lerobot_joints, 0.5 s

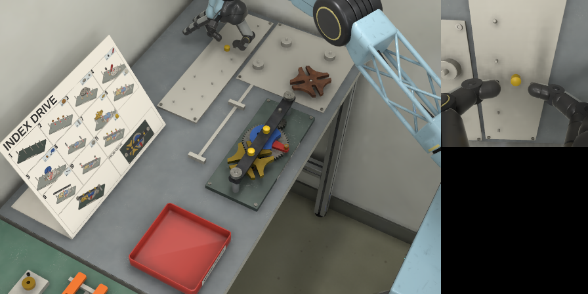R joints 22 65 -3 48 4 68 -26, 899 -359 28, 0 1 -100, 100 2 0, 38, tips 0 -32 158, 30 125 157, 0 30 160, -30 125 156. Torso joints 497. Base. Camera 154 940 1371, 32 -54 -78, -86 -51 0
{"j1.pos": 21.9, "j2.pos": 64.6, "j3.pos": -3.4, "j4.pos": 47.6, "j5.pos": 3.6, "j6.pos": 68.1, "j7.pos": -25.8, "grip.pos": 25, "thumb_x.pos": 0.0, "thumb_y.pos": -31.8, "thumb_z.pos": 158.0, "index_x.pos": 30.3, "index_y.pos": 124.8, "index_z.pos": 156.8, "middle_x.pos": 0.0, "middle_y.pos": 29.6, "middle_z.pos": 160.3, "ring_x.pos": -30.3, "ring_y.pos": 125.2, "ring_z.pos": 156.4, "t1.pos": 496.6, "forward.pos": 0.0, "left.pos": 0.0, "turn_left.pos": 0.0}

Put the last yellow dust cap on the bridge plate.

{"j1.pos": 22.0, "j2.pos": 65.9, "j3.pos": -3.4, "j4.pos": 46.6, "j5.pos": 3.6, "j6.pos": 67.3, "j7.pos": -25.8, "grip.pos": 22, "thumb_x.pos": 0.0, "thumb_y.pos": -28.3, "thumb_z.pos": 158.0, "index_x.pos": 30.3, "index_y.pos": 125.4, "index_z.pos": 156.6, "middle_x.pos": 0.0, "middle_y.pos": 26.1, "middle_z.pos": 160.3, "ring_x.pos": -30.3, "ring_y.pos": 125.1, "ring_z.pos": 156.6, "t1.pos": 496.6, "forward.pos": -0.1, "left.pos": 0.0, "turn_left.pos": 0.0}
